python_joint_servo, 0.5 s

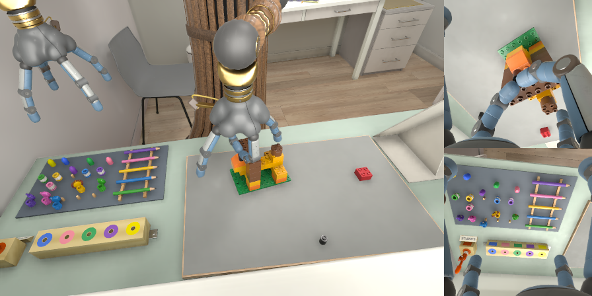R joints 35 43 -88 100 43 -98 -30, 585 -40 269, 0 0 -100, 0 100 0, 195, tips 0 -110 179, 109 0 179, 0 109 179, -109 0 179. L joints -26 -9 44 105 7 -99 44, 448 410 140, -1 -1 -100, -48 -88 1, 2, tips 0 11 163, 116 0 177, 0 -11 163, -115 0 177. Torso joints 612. Base. Camera 807 642 595, -55 -45 -71, -56 82 -9
right.servo_j([0.619, 0.746, -1.541, 1.746, 0.755, -1.719, -0.521])
right.gripper.move(0.195)
right.move_thumb(0.000, -0.110, 0.179)
right.move_index(0.109, 0.000, 0.179)
right.move_middle(0.000, 0.109, 0.179)
right.move_ring(-0.109, 0.000, 0.179)
left.servo_j([-0.445, -0.165, 0.767, 1.840, 0.121, -1.726, 0.776])
left.gripper.move(0.002)
left.move_thumb(0.000, 0.011, 0.163)
left.move_index(0.116, 0.000, 0.177)
left.move_middle(0.000, -0.011, 0.163)
left.move_ring(-0.115, 0.000, 0.177)
torso.move(0.612)
base.move(0.000, 0.000, 0.000)

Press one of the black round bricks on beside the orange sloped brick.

right.servo_j([0.619, 0.746, -1.541, 1.747, 0.755, -1.719, -0.521])
left.servo_j([-0.444, -0.170, 0.763, 1.856, 0.123, -1.731, 0.780])
left.gripper.move(0.008)
left.move_thumb(0.000, 0.014, 0.163)
left.move_index(0.115, 0.000, 0.177)
left.move_middle(0.000, -0.014, 0.163)
